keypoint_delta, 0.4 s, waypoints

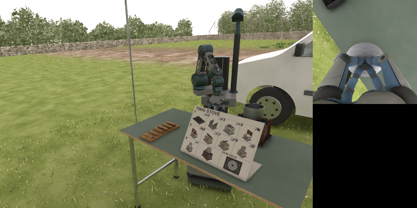R 443 611 1496, 0 100 0, -90 0 44, 17, tips 0 -17 156, 17 0 157, 0 19 157, -19 0 157. Base. Camera 1479, -2 32 95, 100 5 0

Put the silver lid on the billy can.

R519400474486500507514499494t500522487i468500478m500466477r534500477 B500500500
